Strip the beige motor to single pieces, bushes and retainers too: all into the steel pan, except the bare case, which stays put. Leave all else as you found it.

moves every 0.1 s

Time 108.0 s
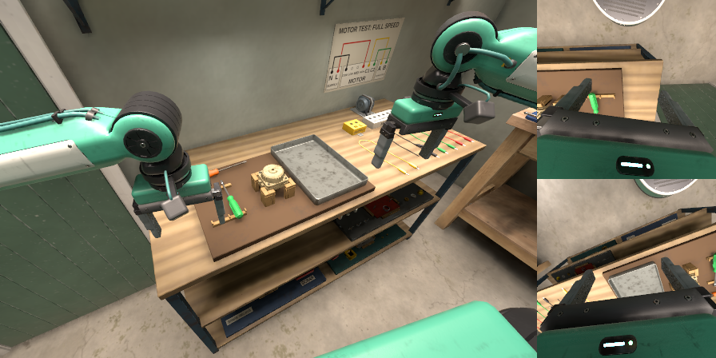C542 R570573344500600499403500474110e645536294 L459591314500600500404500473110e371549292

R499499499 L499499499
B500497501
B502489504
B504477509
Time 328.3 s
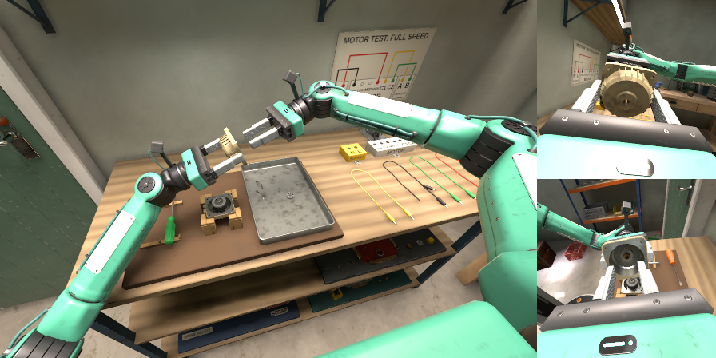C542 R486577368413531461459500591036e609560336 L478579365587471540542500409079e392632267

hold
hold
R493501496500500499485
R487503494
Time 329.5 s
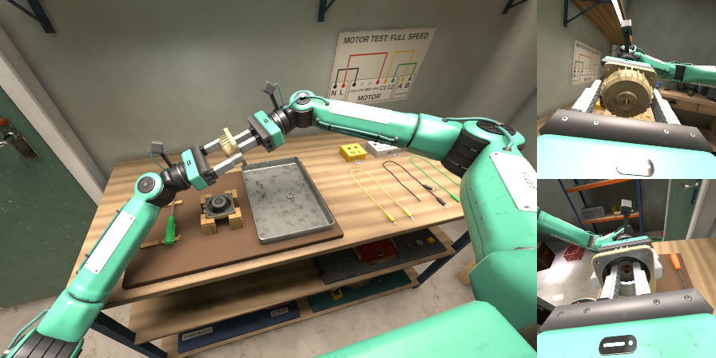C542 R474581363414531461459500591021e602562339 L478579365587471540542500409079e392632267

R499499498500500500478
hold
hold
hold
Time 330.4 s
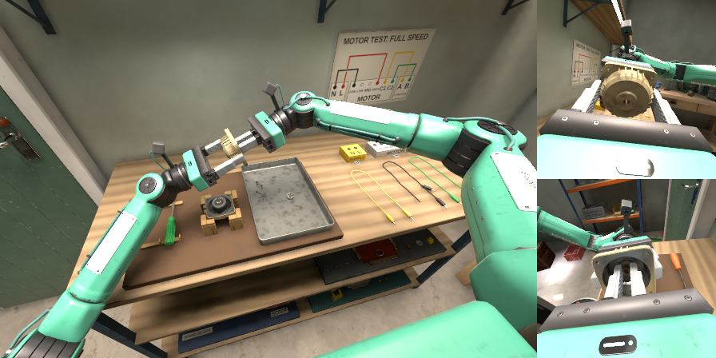C542 R474581363414531460458501591012e602562339 L479579365587471540542500409079e393632268

R510496504
R511495505
R512494506
R509495503
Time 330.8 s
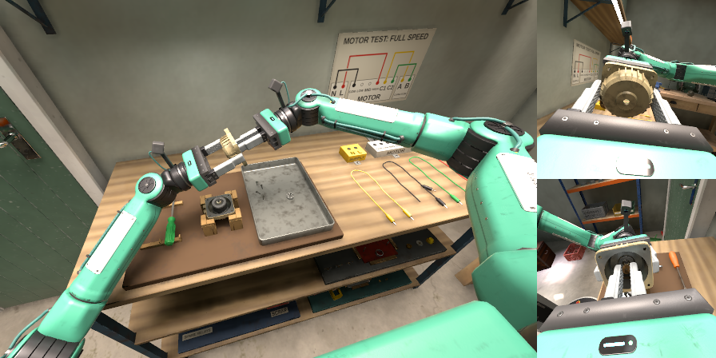C542 R478580365414531461459501591012e605562338 L478579365587471540542500409079e392632267

R511495504
R514494506
R513494505
R509495503
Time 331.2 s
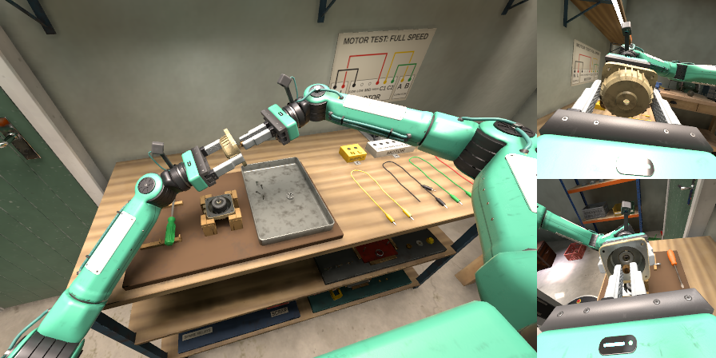C542 R483578367413531461459500591012e607561336 L478580365587471540542500409079e392632267

R505497501
hold
hold
hold
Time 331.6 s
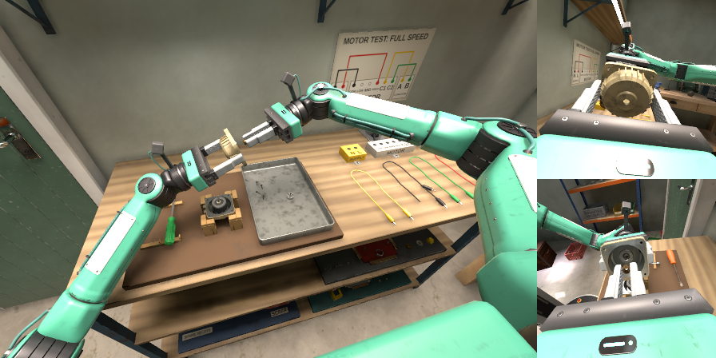C542 R485578368414531461459501591012e608561336 L478579365587471540542500409079e392632267

R510506504502501494500
R520516510504503487500
R523527513506505479500e504477497
R522537513507506473500e498473500
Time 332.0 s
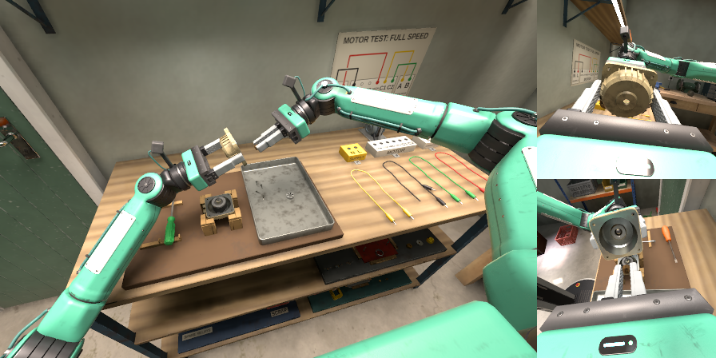C542 R493586372421552467464504593012e610555335 L478579365587471540542500409079e392632267

R521541514508507471500e493472502
R521542514509507470500e489475504
R522542513509507470500e484476506 L501500497500501503500
R522541513508507470500 L504502496500502508500
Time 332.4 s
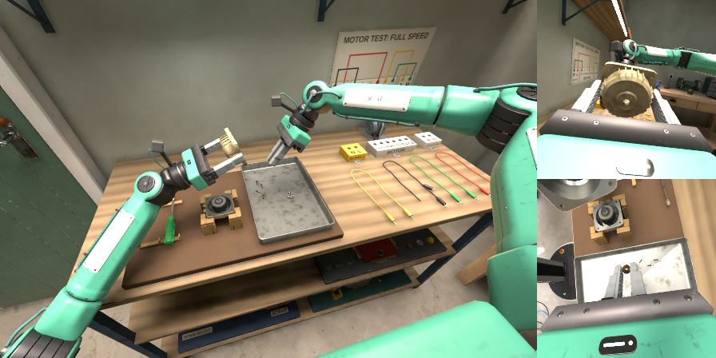C542 R502604379449584482476506597012e607544336 L479579365588474539541501409079e391631268

R523539514508507470500 L507505495499504516500
R524538514508507471500 L509507493498506522500
R524538513508507472500 L509509491498507526500
R522538511508507474500 L509510491498507527500
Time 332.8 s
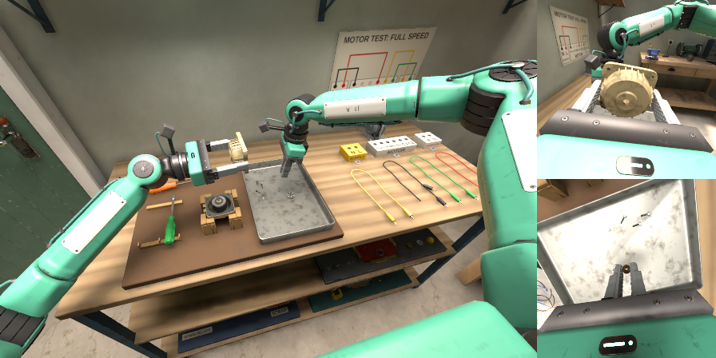C542 R513621385487599496488503599012e596537339 L483583362595505532531511406079e379615275

R515538507505504482500e471499511 L508510491498507527500
R507538503503502490500 L508510491498507527500
R503530501 L507510491498507528500
R501518499500500499512 L507510492498506528500
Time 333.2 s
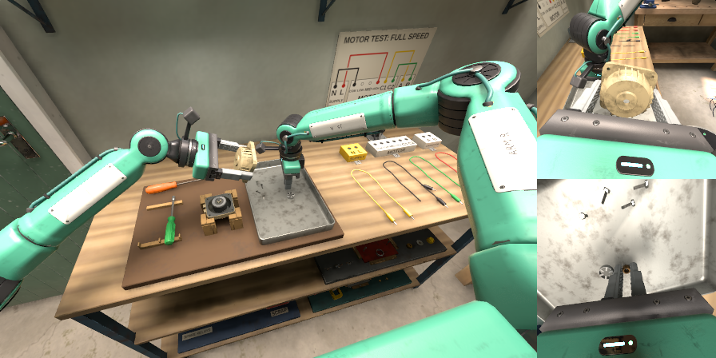C542 R516636386501600500491500600016e588539343 L486588359588543522516517403079e374595285

R500506499 L506509491498506528500
R499499498 L506509491498507527500
R499489498 L505509491498507527500
R500479499500501500531 L504508491498507527500
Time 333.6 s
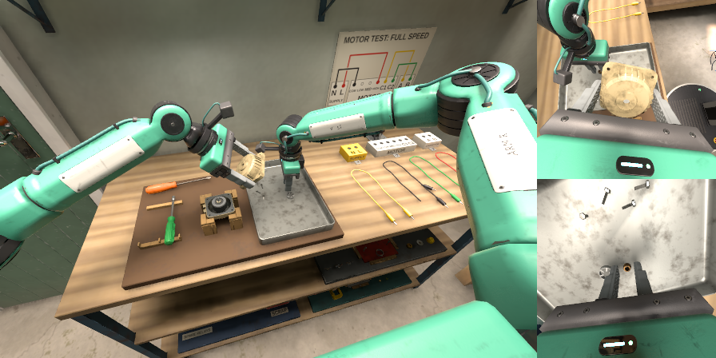C542 R516634386500600499491501600035e587539343 L488592356565575512499517401079e379578296

R503467502501503500500 L503507491498507527500e525459524
R506460505500506500500 L503507492498507528500
R510461511500511500500 L502506492498507528500
R513466517500515500500e503486495 L503507492498506526500
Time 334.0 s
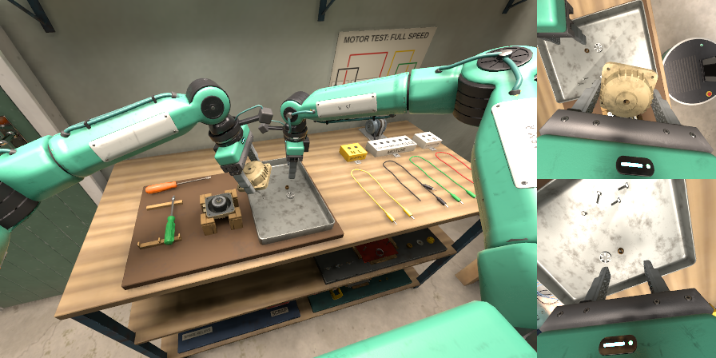C542 R519619390500600500503500600055e590533340 L489595353531595504483510402079e391561305

R515468520500517500500 L506510494498506523500
R515469519500517500500 L510514496499505520500
R514473517500515500500 L516521499499504516500
R511477514500513500500 L521527502500503511500
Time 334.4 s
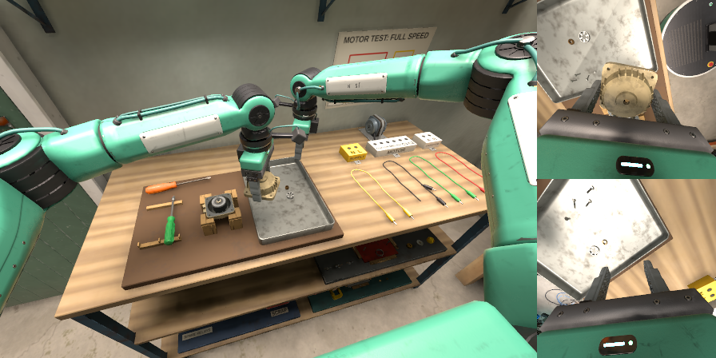C542 R525607399500600500526500596055e592528338 L494603353504600500475501403079e407554312

R508484510500510500500 L527534505500502506500
R504490506500506500500 L531539506
R501494502 L530541506e532520506
Re497500501 L525542505
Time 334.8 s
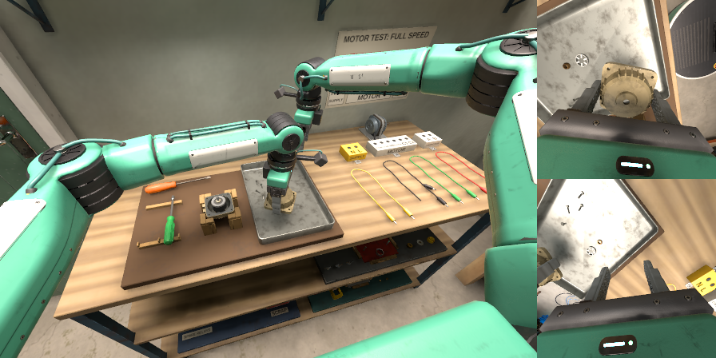C542 R527603401500600499534501594055e592526338 L507619356500600500474500403079e422560315

L515542503
R499498498 L506541501
L501532500
L499519500500499500517
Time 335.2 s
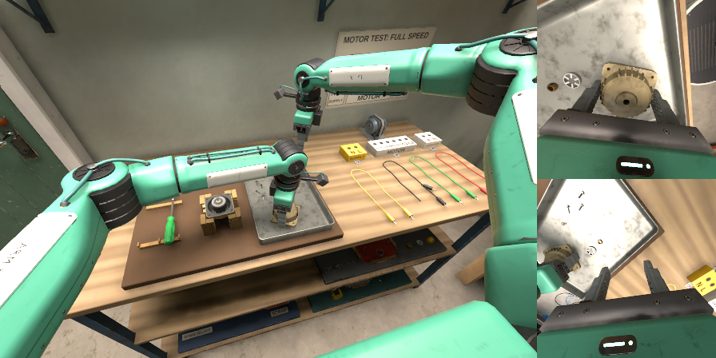C542 R527604401500600499534501594055e592526338 L510636357500600500474500403079e427569315

L499507498
hold
hold
hold
hold
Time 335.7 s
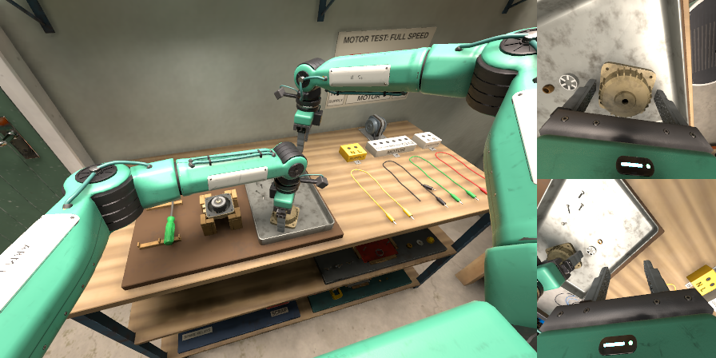C542 R527603401500600499534501594055e592526338 L509637356500600500475500403096e427571315

L500492499
L500483499
L499470499
L497460498501500499500
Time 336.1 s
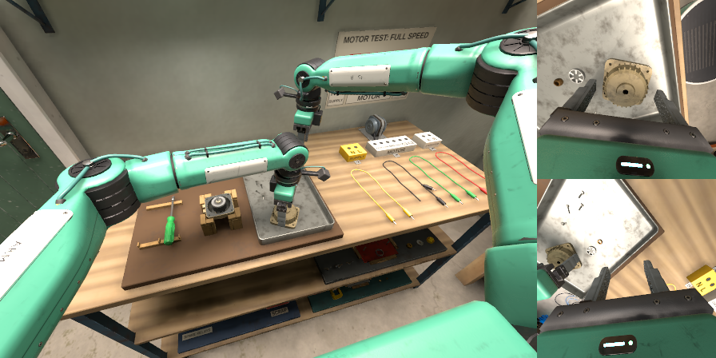C542 R527603401500600499534501594055e592526338 L509628356500600500475500403096e426568316

L490460494502497495500e480483499
L482467490502493491500e464490495
L472477485503489486500e445502488
R498499498 L464485482505487483500e432510480
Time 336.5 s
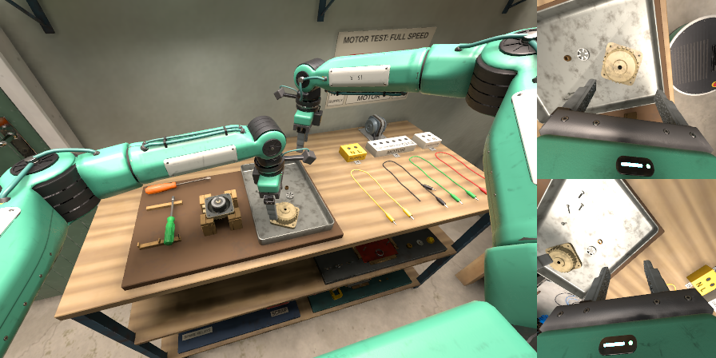C542 R527604401500600499534501594055e592526338 L501616352515599506487508401096e411563313

R494499495500501499500 L461488480505486481500
R488499490500501498500 L462488480505485481500
R478500482499502496500 L462488482504485481500
R469501474498503494500 L463490484504485481480
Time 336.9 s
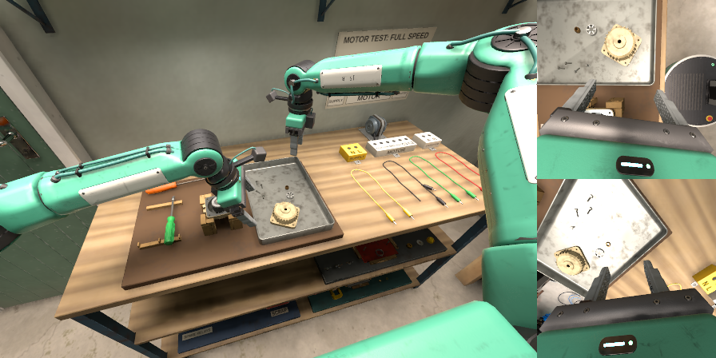C542 R520604396504600498536500593055e589525339 L485611344539590520512516402096e382570299

R463501469497504494500e466491507 L464492488505485481500e447520454
R461501468497504494500 L466494491505486482500e455524453
R464501470497503494500 L472496495505487483500e470546454
R469501474497503494500 L477499498504488485500e485564456
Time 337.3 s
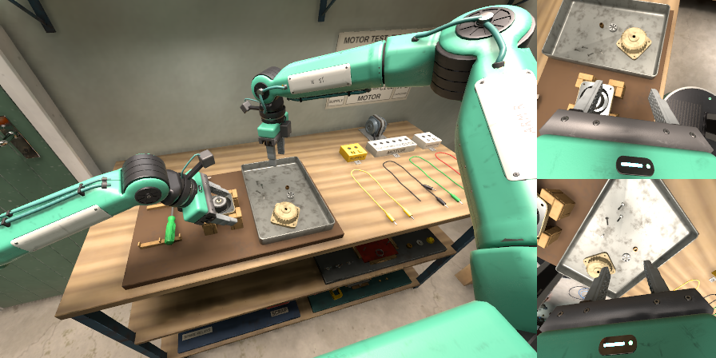C542 R505604384513599494541501591055e575521341 L472609341555575536537517409076e363583280

R470501475497503494500 L478501501504488485500e495567455
R466501472497503494500 L476503504505487483500e500564451
R461501468497504494500 L474504506505486482500e504559448
R460501467497504494500 L473505506505485481500e508553448
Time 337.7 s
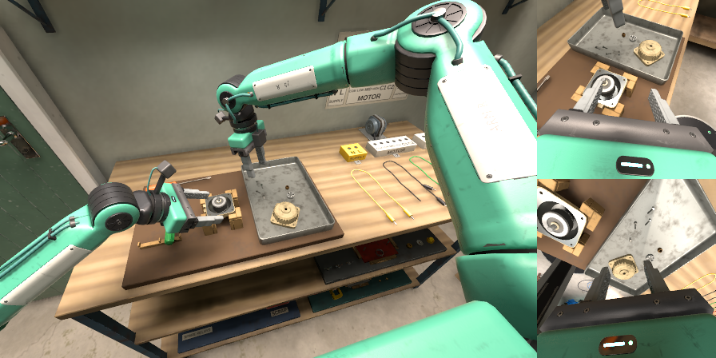C542 R489605372522597489545500589055e560520342 L461611343563557552557511419076e362610259

R461501468497504494500 L474504507505485482500e511546451
R462502470497503494500 L477504506505487484500e513537458
R462503473498503495500 L482502504504490488500e513527468
R464507479498502497500 L488502502503493492500e511520479
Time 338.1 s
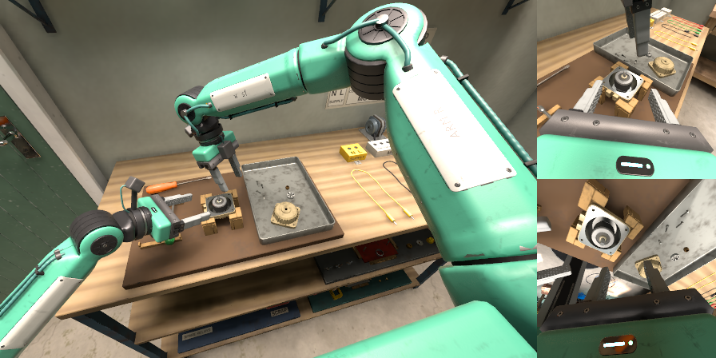C542 R472606360529594484550499587055e541521341 L452612345564540566572502430076e367625241

R470508486 L494500501502496495500e509513489
R479507492500500500500 L499500501
R488504495
hold
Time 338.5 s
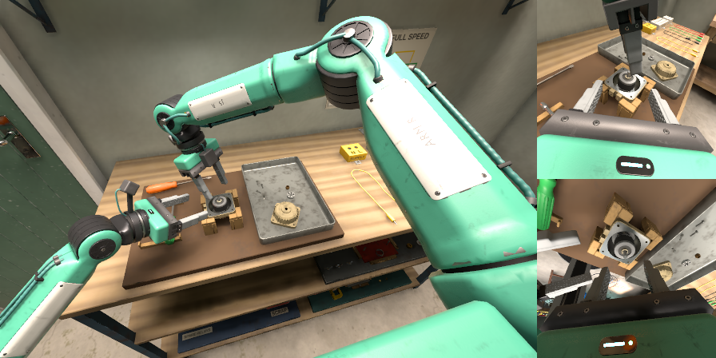C542 R464609357530594483550500587055e531524340 L451612346563537568573500432076e369628237

hold
hold
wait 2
R502499500 L502499500
R503499500 L503499500
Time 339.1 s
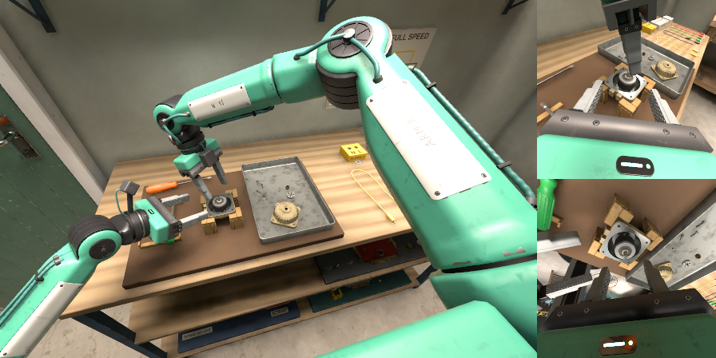C542 R464609357530594483550500587055e531524340 L451612346563537568573500432076e369628238

hold
hold
hold
R501505499
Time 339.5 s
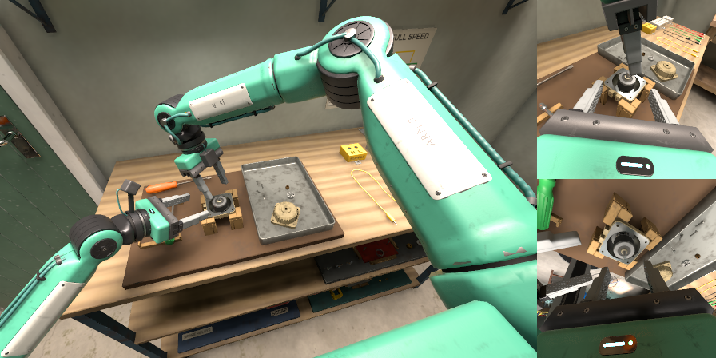C542 R464609357530594483550500587055e532524340 L451612346563537568573500432076e370629238

R501511499499500500500
R501517499
R501520499
R501520498
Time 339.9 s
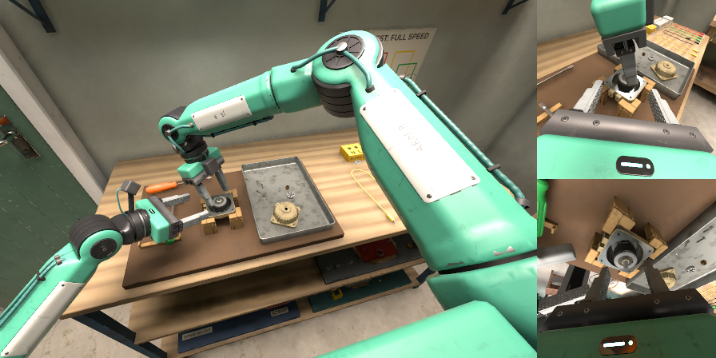C542 R464617357530594482550500587055e530528341 L451612346563537568573500432076e370629238

R501517499
R501513499
R502509499
R502504500
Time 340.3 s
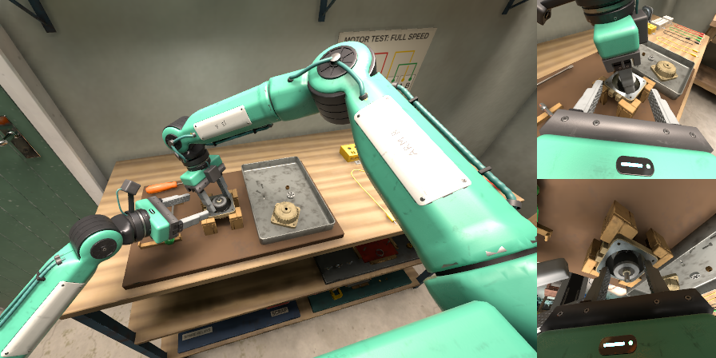C542 R465623357530594482550500587055e530532342 L451612346563537568573500432076e370629238

hold
R501500499500500500460
R501500499500500500460
R501500499500500500460
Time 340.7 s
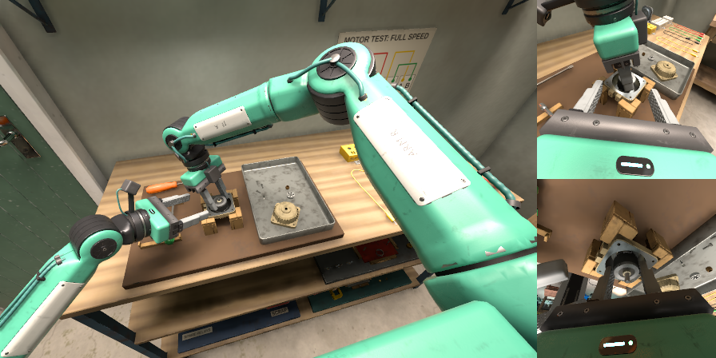C542 R464623357530594482550500587041e529532342 L451612346563537568573500432076e370629238

R501500499500500500490
R501499499500500500490
R501496499500500500490
R501490499
R501482499
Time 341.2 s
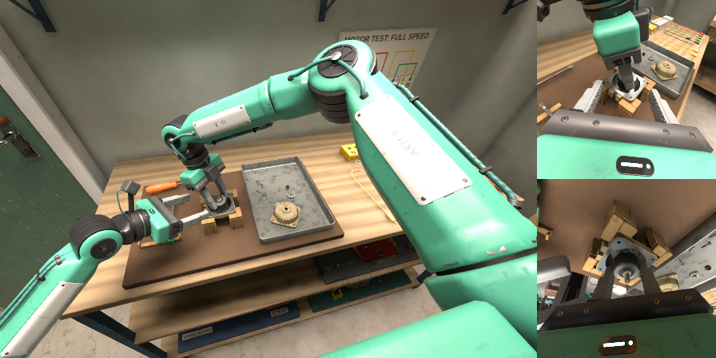C542 R464620356530594482550500587041e530531342 L451612346563537568573500432076e370629238

R501475499
R501471499
R501471499
R502476500
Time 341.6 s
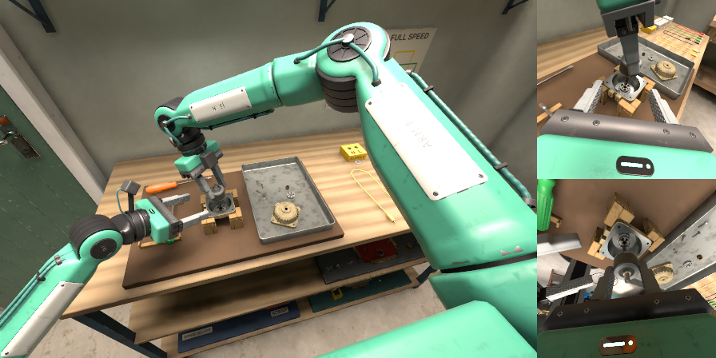C542 R464609357530594482550500587041e531526340 L451612346563537568573500432076e370629238

R502483500e500492497
R501490499e499495498
Re498499499
hold
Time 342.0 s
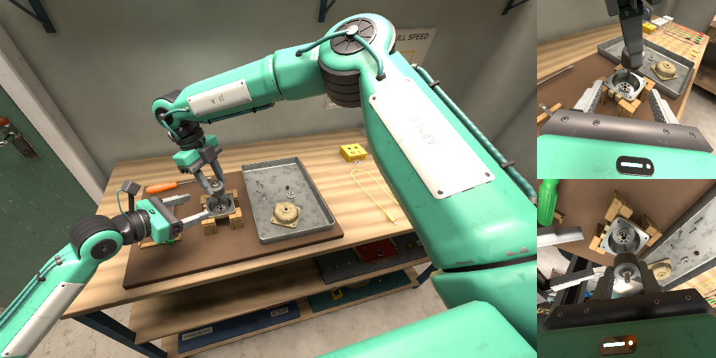C542 R464606357530594482550500587041e532523340 L451613346563537568573500432076e370629238

hold
R512493505503501503500
R523489512506503506500
R531495520511506511500
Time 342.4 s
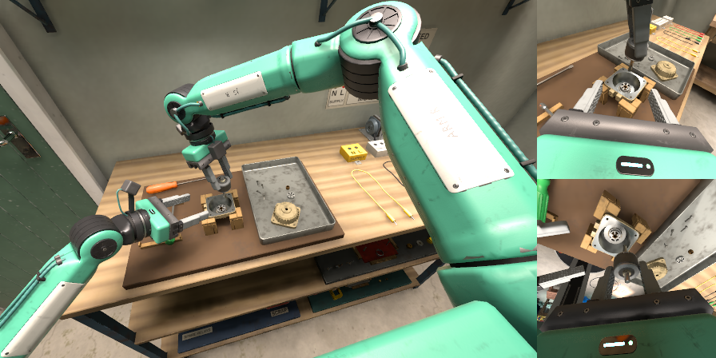C542 R470604360524596488552498585041e539520340 L451613346563537568573500432076e370629238

R532505526516509515500
R531510529519510517500
R530510530519510517500
R531509529519510517500e553501498
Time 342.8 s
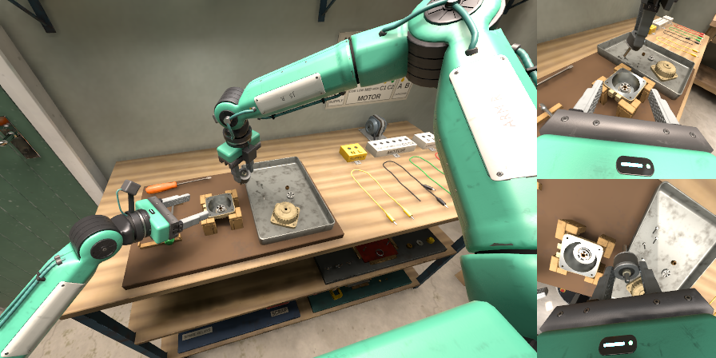C542 R483609373499599513566490575041e561515340 L451613346563537568573500432076e369629238

R531508529519510518500e560517500
R532508529519509518500e561527500
R532508529519509518500e559537499
R532507529519510518500e554535495
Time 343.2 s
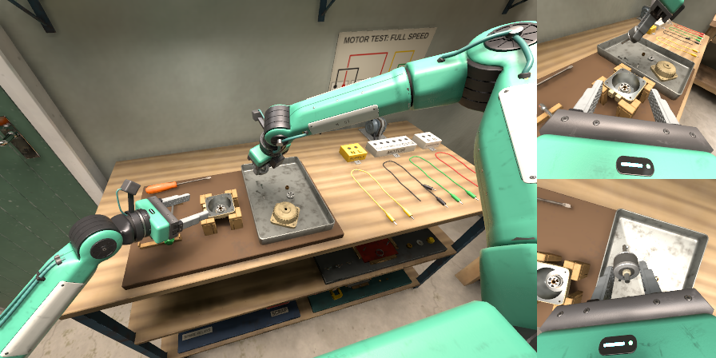C542 R496613386478588542578490561041e587525339 L451612346563537568573500432076e369629238

R532507529519510518500e548534492
R532506529519510517500
R531507528519509517500 L501500499500500500497
R528512524516508515500 L504502503e509507505
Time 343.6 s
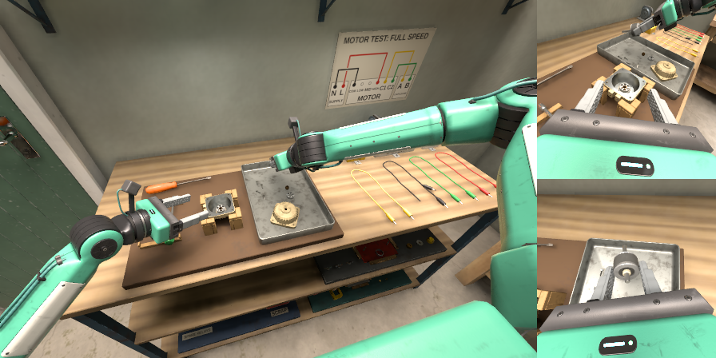C542 R509617398466566567588497548041e607541335 L451613346563537568573500432073e369629238

R523519519513507511500 L509504507e517513509
R513528512508504507500 L512506511e525518512
R504533505504502503500e502538500 L514508514500499500500e531521513
R499526500e502541498 L515509514e535521513
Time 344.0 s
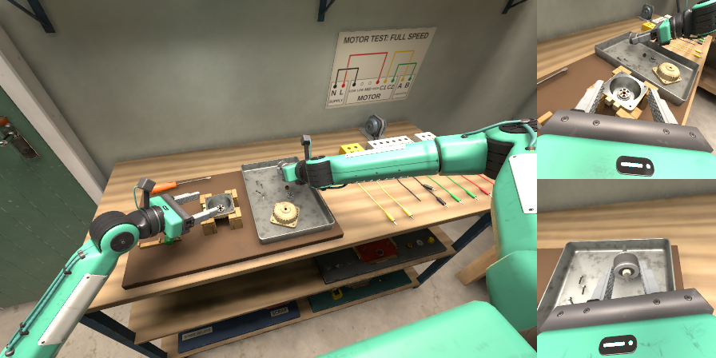C542 R514629402464556575590500543041e613558333 L457616351563537568573500432073e379636242

R500516499501500500513e505539494 L514508513e535520511
R501506499e504524495 L512507510500500500500e533517508
R501500498 L510507508e530515505
R500490497 L506507506e524512503
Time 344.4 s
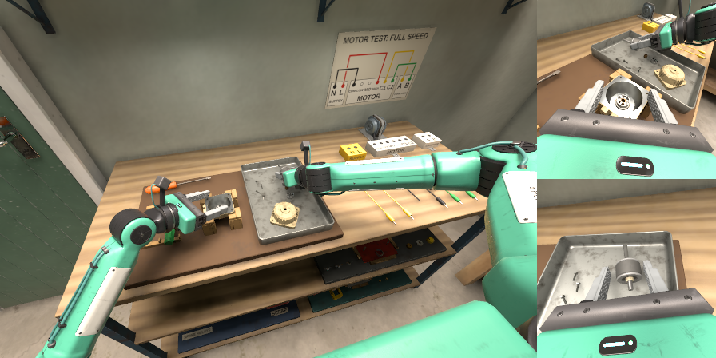C542 R514632402464556575590500543054e615569331 L461620356563538568573500432073e392643245

R500480495499501500500 L504507503e519509501
R497470491497503500500 L502506502e515507499
R492467486494507501500 L501505501e513506499
R483477480487514502500 L500503500
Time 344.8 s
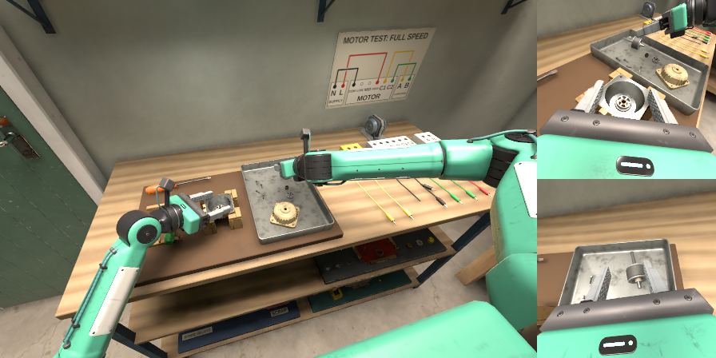C542 R512620398469560574593504536054e615562332 L462622358563537568573501432073e399647245

R475489474481519502500
R470495471479522502500 L499503500
R469495470479523503500e455492524
R469495469478523503500e455493521
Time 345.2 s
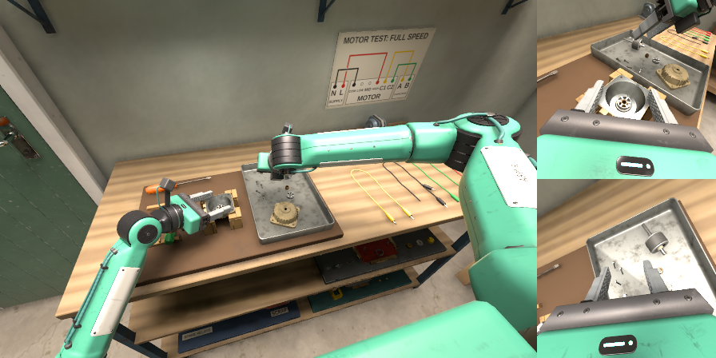C542 R500618386488580559599515501054e599559341 L463622358563537568573501432073e400647245

R470494469478522503500e456496518
R469495469478522503500e457499515
R469494468479523503500e458501513
R468494468479523503500e460503510
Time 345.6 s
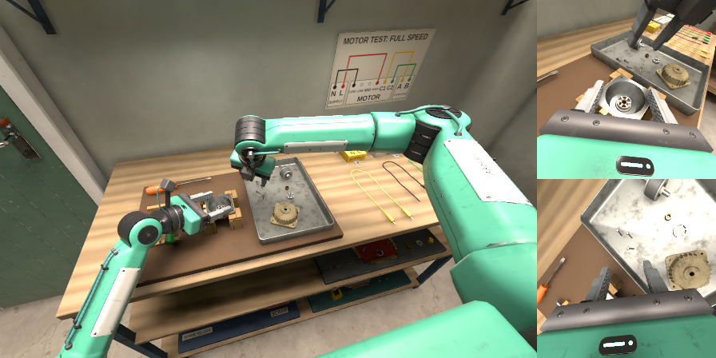C542 R487616373499594533592514463054e581558347 L463622358563537569573501432073e400647244

R468494468479522503500e461504508
R467494469479521503500
R467494471481519503476
R468500477487514502500
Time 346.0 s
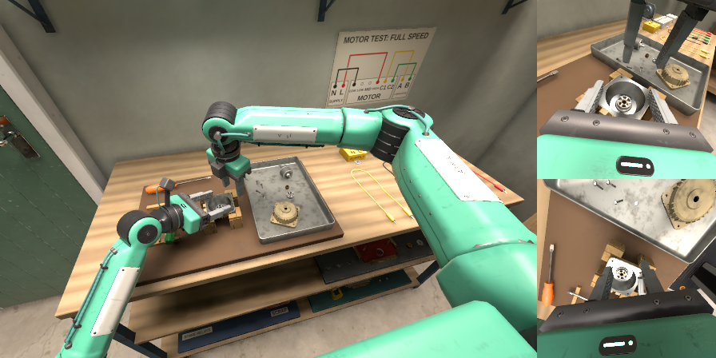C542 R473613361501600504576502435035e566560350 L463621358563537569573501432073e400647245

R471505484493508501500
R478507490497503501500
R486505494
R493503497
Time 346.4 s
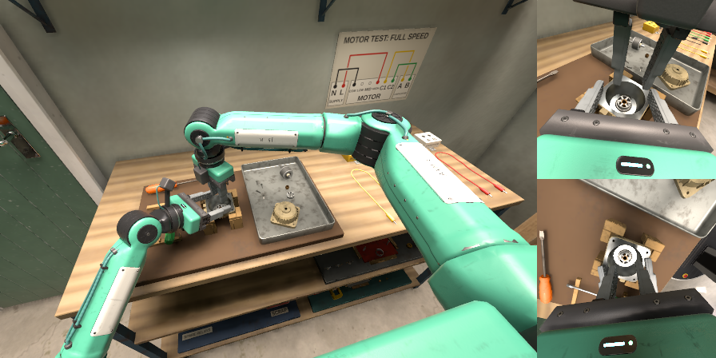C542 R464616357500600500573500432030e557562350 L463621358563537568573501432073e400647245

hold
hold
hold
R501505501
R500512501
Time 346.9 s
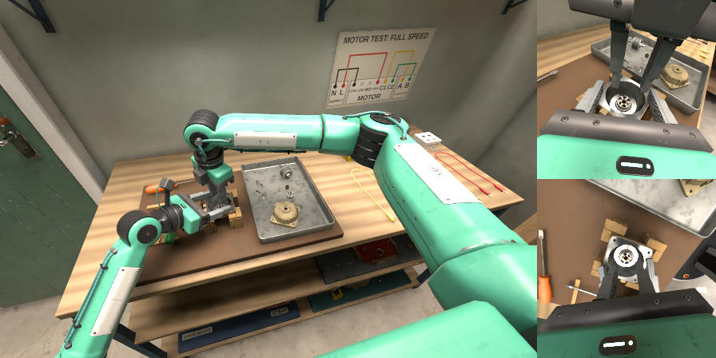C542 R464618357500600500573500432030e556563350 L463621358563537568573501432073e400647245

R500516501
R500517500500500501500
R500517500 L500504499
R501516500
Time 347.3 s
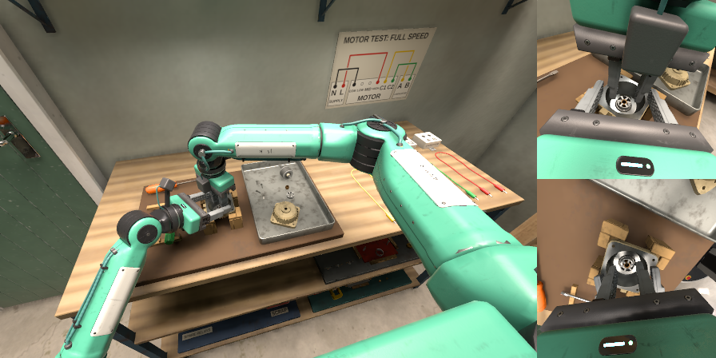C542 R464625358499600500573501432030e556567350 L463621358563536569573501432073e400647245

R500514499 L500505499
R500511499 L500506499
hold
hold
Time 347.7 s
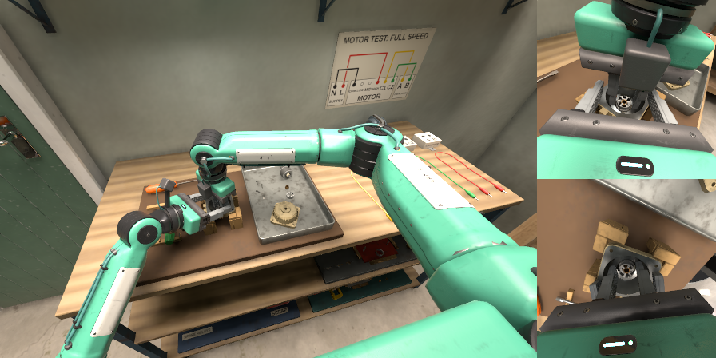C542 R464629358499600500573501432030e556569350 L463621358563536569573501432073e400647245

R500500500500499500470
hold
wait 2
R500499500
R500496500 L500508499
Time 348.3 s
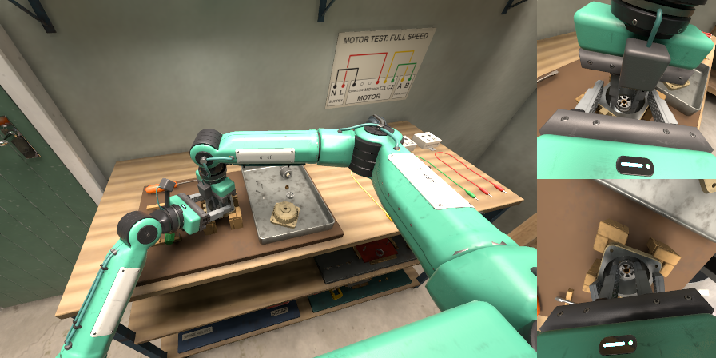C542 R464629358500600500574500432024e556569350 L463621358563536569573501432073e400647245

R500493500 L500509499
R500490500 L500510499
R500486499
R501489499
